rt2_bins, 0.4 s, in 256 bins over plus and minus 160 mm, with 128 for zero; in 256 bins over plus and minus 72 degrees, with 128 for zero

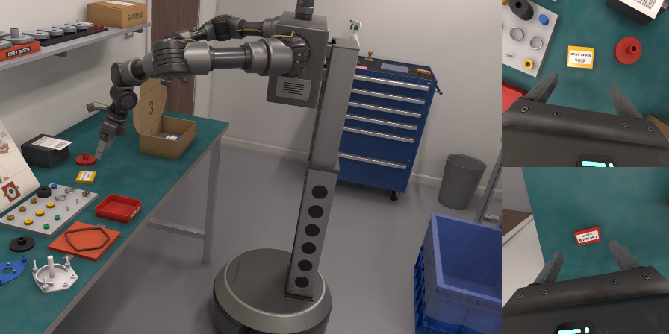R 664 -286 85, 20 6 -98, -27 96 0, 86. L 652 356 109, 33 8 -94, 10 -99 -4, 96. Base. Camera 21 1706 791, 8 -90 -44, -98 -14 11

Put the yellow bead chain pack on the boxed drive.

0 128 128 128 128 128 128 55 147 139 115 125 125 138 33 128 128 128
